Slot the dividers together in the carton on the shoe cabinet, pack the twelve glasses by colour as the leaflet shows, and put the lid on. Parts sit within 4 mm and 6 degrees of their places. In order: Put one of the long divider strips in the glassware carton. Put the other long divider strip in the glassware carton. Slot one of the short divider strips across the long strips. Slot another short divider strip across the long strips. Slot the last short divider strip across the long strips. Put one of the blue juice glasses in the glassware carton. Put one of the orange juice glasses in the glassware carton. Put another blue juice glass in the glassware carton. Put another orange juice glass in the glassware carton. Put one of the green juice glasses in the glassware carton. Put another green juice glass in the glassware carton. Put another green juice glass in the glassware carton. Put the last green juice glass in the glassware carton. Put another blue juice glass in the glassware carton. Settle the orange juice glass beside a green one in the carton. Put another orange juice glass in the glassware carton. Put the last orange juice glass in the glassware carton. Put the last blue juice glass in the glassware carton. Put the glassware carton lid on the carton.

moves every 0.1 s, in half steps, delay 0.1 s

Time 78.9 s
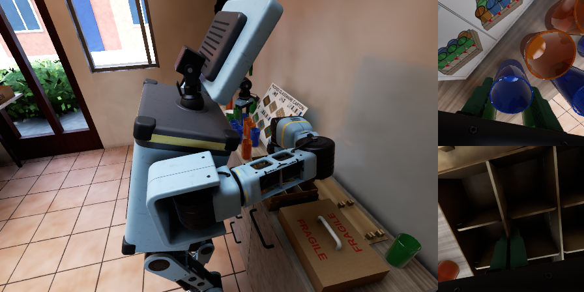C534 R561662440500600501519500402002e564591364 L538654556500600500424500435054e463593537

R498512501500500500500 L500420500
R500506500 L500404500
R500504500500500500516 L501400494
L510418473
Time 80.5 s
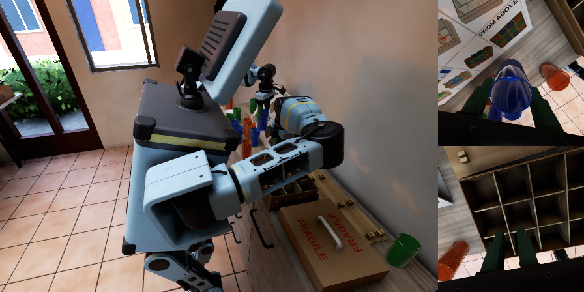C534 R562634434500600500519500402018e564575356 L558626495500600501434500425054e491583530

R518446417 L536496395499494498500
R520468407e512480406 L535496396499492498500
R521482402e508486401 L534498395500494500500
R522492399e506496401 L534498395500494500500e572482443
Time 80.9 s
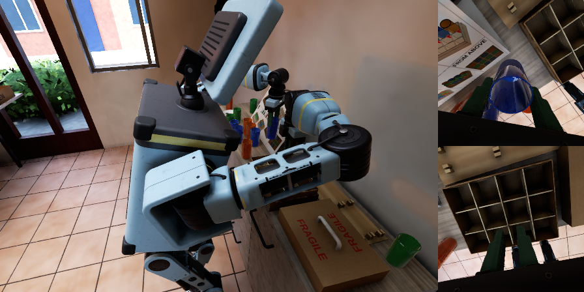C534 R566626414501600501519500402018e567570336 L566625472500600500437500422054e507581521

R520494397e500504400 L534496395500494500500
R522496399e493504400 L535494396500494500500
R522496399e487506402 L533498398500494500500
R522498399498502501500e481506404 L529500406500494500500
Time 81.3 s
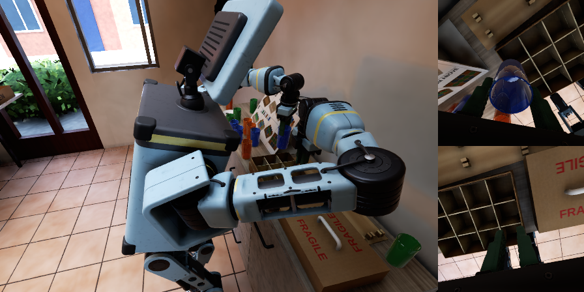C534 R571625392501600501519500402018e566571314 L573625449500600501441500419054e522577506

R520496400e476510408 L527498420499494498500
R518498411e474510419 L520498443
R515498424e474508432 L511498464
R510498447 L505498486
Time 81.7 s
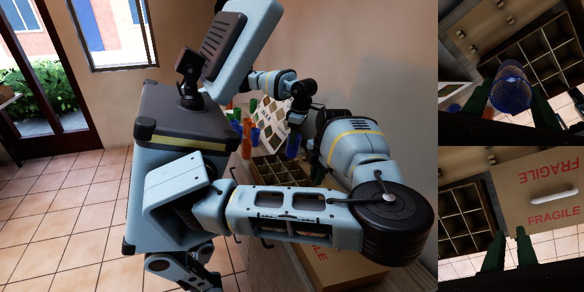C534 R576624373500600500518500402018e560573296 L578624436500600500444500417054e529576495

R507498470 L502498496
R503502488
R502500496
hold
